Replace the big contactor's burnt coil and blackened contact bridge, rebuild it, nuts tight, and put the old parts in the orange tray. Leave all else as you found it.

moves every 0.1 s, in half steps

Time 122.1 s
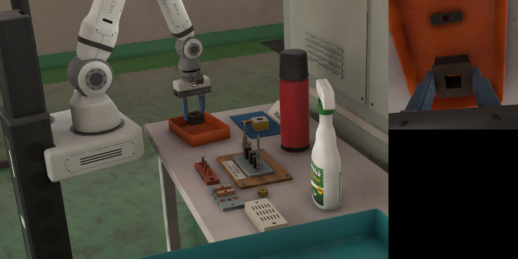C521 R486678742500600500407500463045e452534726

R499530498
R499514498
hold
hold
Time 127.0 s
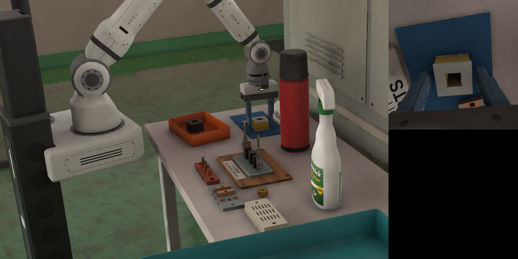C521 R539682736500600500402500481059e481552723

hold
hold
R500498500500500500478
hold
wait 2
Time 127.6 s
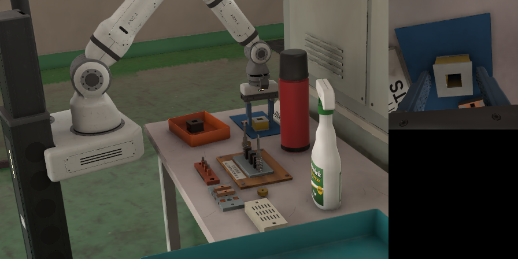C521 R539682736500600500402500481059e481552723

hold
hold
hold
hold
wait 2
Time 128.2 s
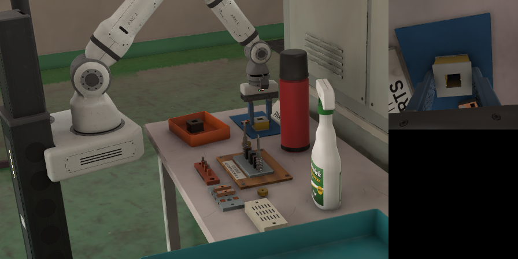C521 R539682736500600500402500481045e481552723

R498478501500500500490
R499454498
R500420496
R499396494500498500500
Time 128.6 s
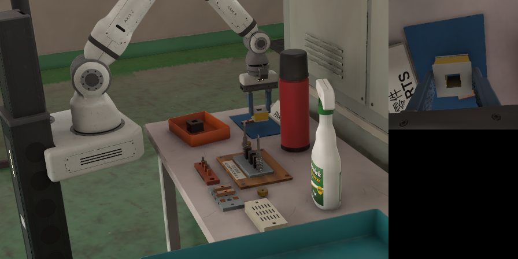C521 R539671736500600500402500481045e476548722

R499382489
R498382483
R496386477
R495386471500498500500
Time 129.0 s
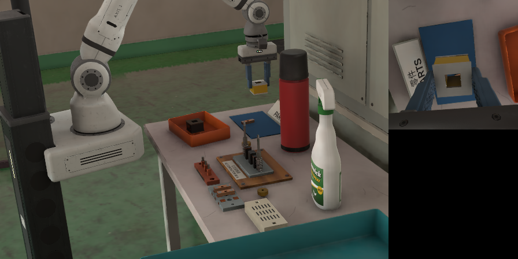C521 R538648732500600500402500480044e463538718

R492388461
R493390454
R492398443
R490404437500498500500
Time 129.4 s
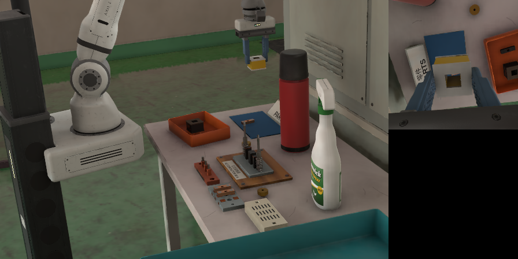C521 R536626722500600500402500479044e452532713

R488412424
R488420415
R484436404498498501500
R483452398
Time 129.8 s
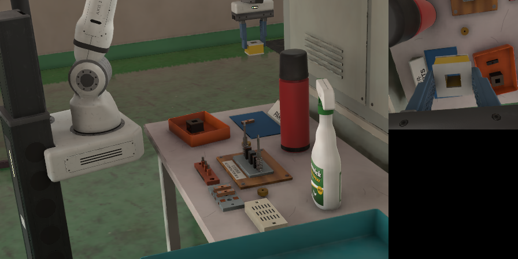C521 R533611704500600500403500477044e444529707

R481472392
R481492387500498500500
R481516387
R482536393
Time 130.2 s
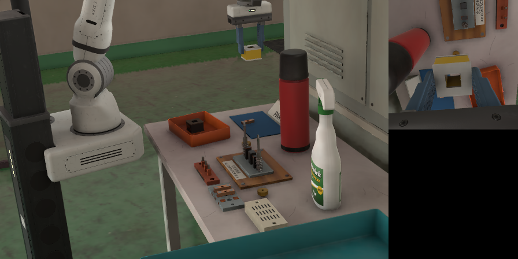C521 R530611681500600500403501476044e441528702

R484558404
R486576416498498501500
R489590431
R491600446500498500500
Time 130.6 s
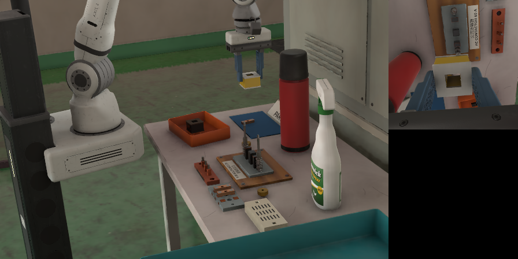C521 R527627665500600500403500475044e446531696

R492608461500498500500
R494612473
R497614486
R497614495
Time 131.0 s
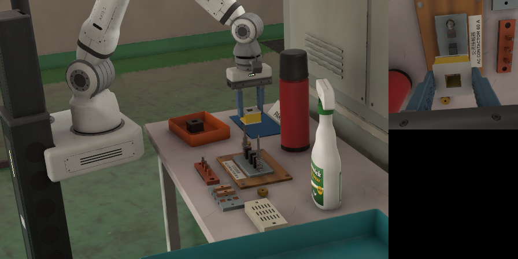C521 R526650660500600500403500475044e456535690

R497604499500498500500
R500588500
R500560500
R498538501
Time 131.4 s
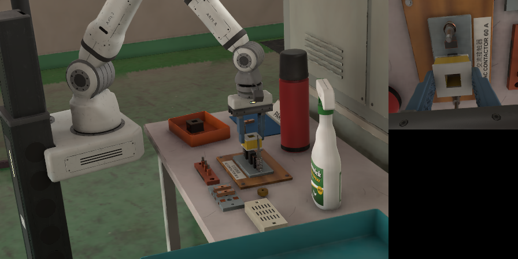C521 R526667660500600500403500474044e465542686

R498516501
hold
hold
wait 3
R502500499
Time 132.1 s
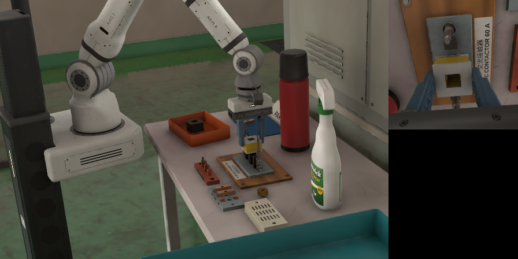C521 R526668660500600500403500474044e466542685

R502504499
R501508497
R499510498
R498510501
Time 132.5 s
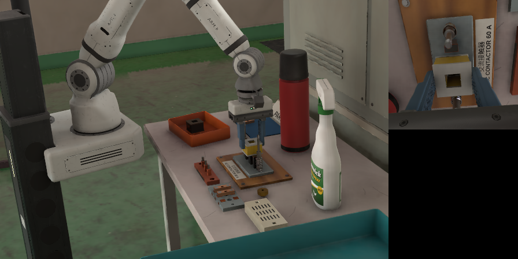C521 R526670660500600500403500474044e467543685

R498510501
R500510500
R500510500
R500510500
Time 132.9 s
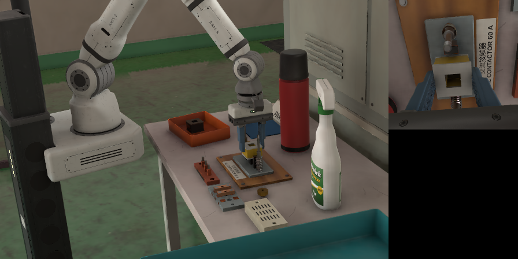C521 R526672660500600500403500474044e469544684

R500510500
R500510500
R500510500
R500510500
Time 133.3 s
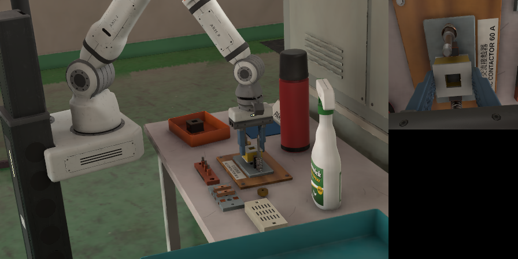C521 R526675660500600500403500474044e470546683

R500510500
R500510500
R498510501
R498512501
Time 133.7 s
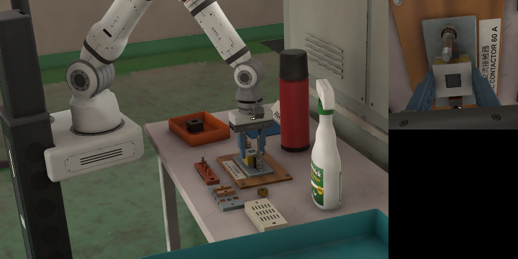C521 R526677660500600500403500474044e472547683

R500510500
R500506500
R500504500
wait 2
R500498500
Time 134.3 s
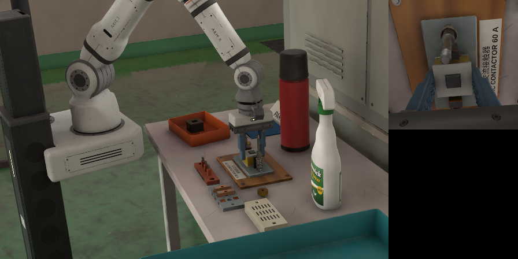C521 R526678660500600500403500474044e472547683

hold
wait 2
R500500500500500500510
R500500500500500500509
hold
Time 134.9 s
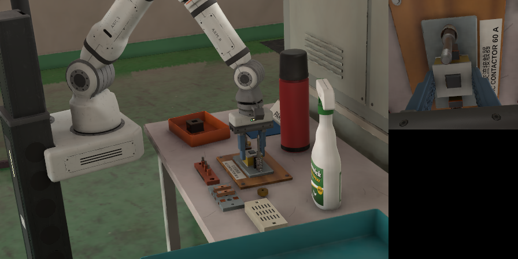C521 R526678660500600500403500474047e472547683

hold
hold
hold
R500486500
R500470500
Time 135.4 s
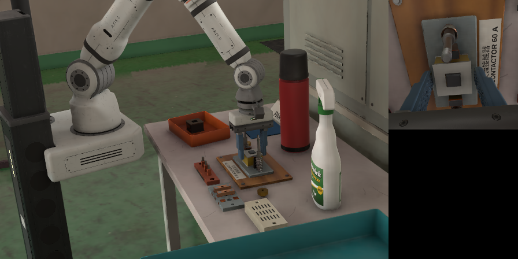C521 R526676660500600500403500474053e472547683

R500440500
R500418500
R500400500
R493402499
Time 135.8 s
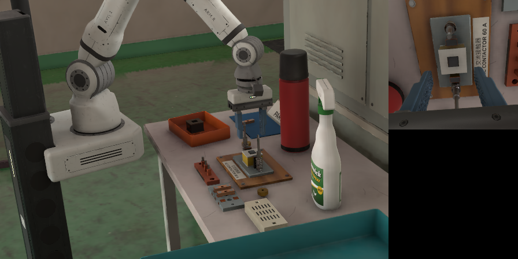C521 R526660660500600500403500474053e463540686

R468424495
R436454492
R413494491
R407526489
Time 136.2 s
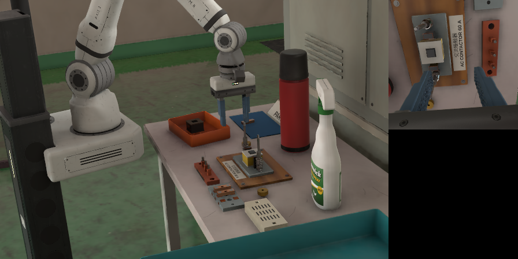C521 R513653658500600500403500474053e451533689

R410550490
R417562491
R430572493
R444578494
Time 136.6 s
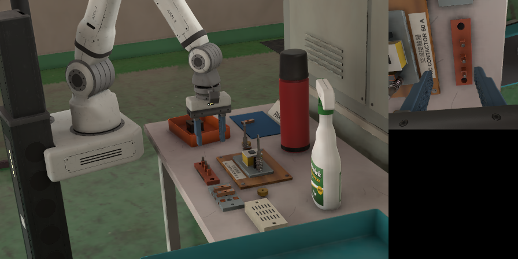C521 R497666656500600500403500474053e448533687

R466566496
R483546498
R496524500
hold
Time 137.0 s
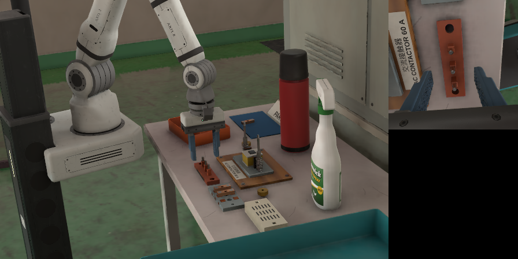C521 R494674656500600500403500474053e453536682

hold
hold
R500516500500500500495
R501532502
R501548502
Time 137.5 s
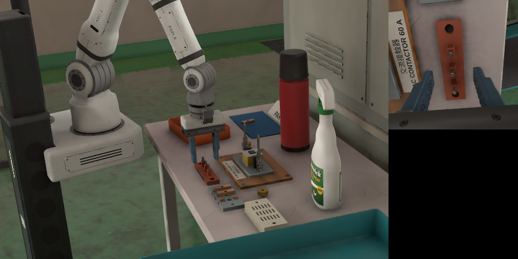C521 R494678656500600500403500474048e456538681

R503550501
R500544500
R500530500
R500514500
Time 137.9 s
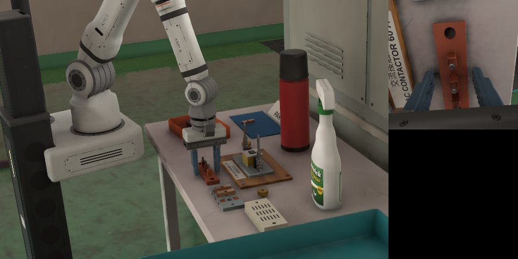C521 R494686656500600500403500474048e462543677

R500504500
hold
hold
R500500500500500500478
hold
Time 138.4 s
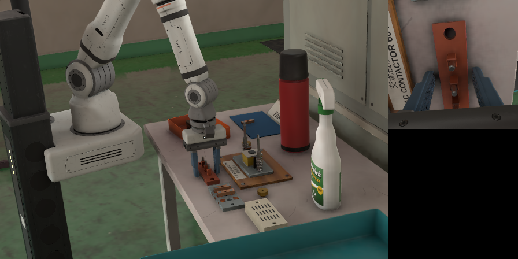C521 R494687656500600500403500474046e463543676

hold
hold
hold
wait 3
R500482500
